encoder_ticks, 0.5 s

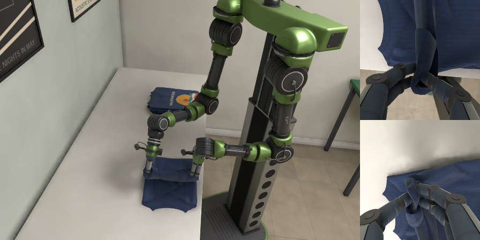R joints -23 7 96 21 -68 136, 530 -5 147, 12 -6 -99, -47 -88 0, 2, tips 0 -16 144, 12 3 146, -12 2 147. L joints -12 -17 120 42 -104 82, 336 87 147, 11 -7 -99, -46 -89 1, 2, tips 0 6 145, 12 -12 147, -12 -13 146. Torso joints 755. Base. Camera 813 953 1175, -33 -73 -59, -93 37 5
1784,2125,3141,2282,1278,3601,2,0,-16,144,12,3,146,-12,2,147,1909,1853,3416,2527,864,2983,2,0,6,145,12,-12,147,-12,-13,146,755,0,0,2048

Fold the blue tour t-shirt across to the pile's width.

1760,2187,2951,2311,1390,3582,0,0,11,129,12,-20,132,-12,-21,132,1981,1883,3281,2502,875,2873,0,0,-24,125,12,15,134,-12,11,134,755,0,0,2048
